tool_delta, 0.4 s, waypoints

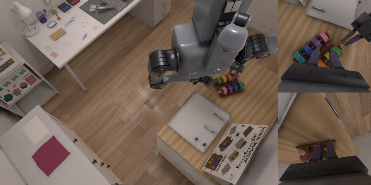R 456 1425 743, 49 86 15, -29 0 96, 18. L 592 1345 748, -33 81 -48, -83 0 56, 33. Base. Camera 1472, -8 90 43, 100 9 0

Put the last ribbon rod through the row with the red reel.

R486500509500498500482 L500500500
